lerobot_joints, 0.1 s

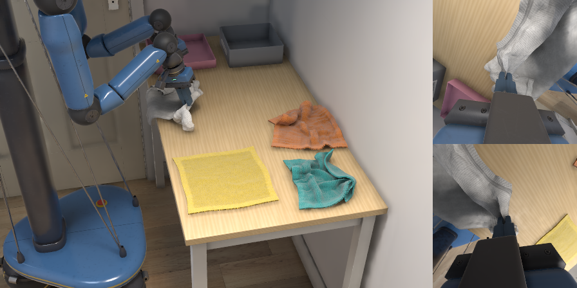R joints -26 -2 120 -7 -104 -34, 431 -73 84, 27 0 -96, 82 -53 23, 4. L joints -19 -3 122 -5 -103 -53, 439 112 83, 28 0 -96, -90 -34 -26, 3. Torso joints 659. Base. Camera 200 -1659 1093, 16 79 -60, 98 -21 0
{"right_j1.pos": -26.3, "right_j2.pos": -1.7, "right_j3.pos": 120.4, "right_j4.pos": -7.4, "right_j5.pos": -104.3, "right_j6.pos": -34.5, "right_grip.pos": 5, "left_j1.pos": -19.1, "left_j2.pos": -3.0, "left_j3.pos": 121.6, "left_j4.pos": -5.3, "left_j5.pos": -103.2, "left_j6.pos": -52.9, "left_grip.pos": 4, "t1.pos": 658.9, "forward.pos": 0.0, "left.pos": 0.0, "turn_left.pos": 0.0}

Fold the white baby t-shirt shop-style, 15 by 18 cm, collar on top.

{"right_j1.pos": -28.4, "right_j2.pos": -5.6, "right_j3.pos": 124.2, "right_j4.pos": -9.0, "right_j5.pos": -102.3, "right_j6.pos": -34.4, "right_grip.pos": 6, "left_j1.pos": -21.4, "left_j2.pos": -7.2, "left_j3.pos": 125.7, "left_j4.pos": -6.6, "left_j5.pos": -101.5, "left_j6.pos": -49.5, "left_grip.pos": 5, "t1.pos": 658.9, "forward.pos": -0.1, "left.pos": 0.0, "turn_left.pos": 0.0}
